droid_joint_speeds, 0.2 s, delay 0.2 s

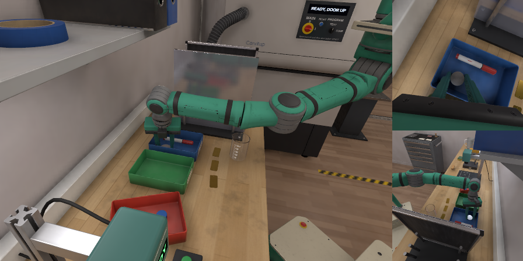R joints -92 80 78 47 -94 -87 76, 408 686 20, 30 -17 -94, -50 -87 0, 43. Camera -270 986 588, 70 -46 -55, -53 -85 4

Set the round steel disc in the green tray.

[-0.08, 0.19, 0.06, 0.11, -0.16, -0.05, -0.19, 0.74]
